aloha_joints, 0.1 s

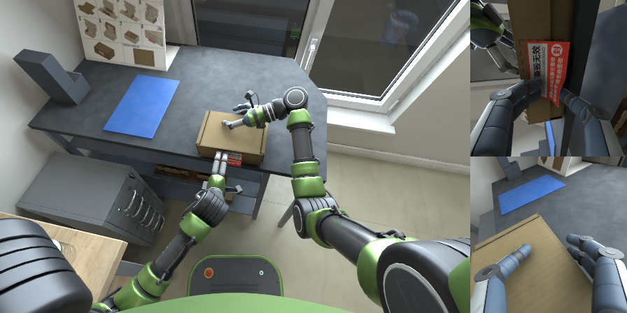R joints -4 21 87 72 -103 43, 627 12 910, 43 71 -56, 80 -58 -12, 54, tips 0 -36 146, 12 35 146, -12 35 147. L joints -40 -20 124 -25 -73 31, 476 48 860, 98 -11 -19, -17 13 -98, 20, tips 0 19 145, 12 -17 147, -12 -19 147. Torso joints 552. Base. Head 0 60. Camera 98 0 1541, 50 0 -87, 0 -100 0
[-0.692, -0.357, 2.160, -0.439, -1.267, 0.534, 0.16, 0.000, 0.019, 0.145, 0.012, -0.017, 0.147, -0.012, -0.019, 0.147, -0.067, 0.369, 1.512, 1.263, -1.798, 0.754, 0.43, 0.000, -0.036, 0.146, 0.012, 0.035, 0.146, -0.012, 0.035, 0.147, 0.552, 0.000, 0.000, 0.000, 0.001, 1.047]

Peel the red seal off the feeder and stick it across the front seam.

[-0.679, -0.354, 2.163, -0.421, -1.249, 0.533, 0.23, 0.000, 0.020, 0.145, 0.012, -0.026, 0.149, -0.012, -0.026, 0.149, -0.074, 0.359, 1.518, 1.246, -1.797, 0.756, 0.40, 0.000, -0.039, 0.147, 0.012, 0.035, 0.147, -0.012, 0.022, 0.144, 0.552, 0.000, 0.000, 0.000, -0.002, 1.047]
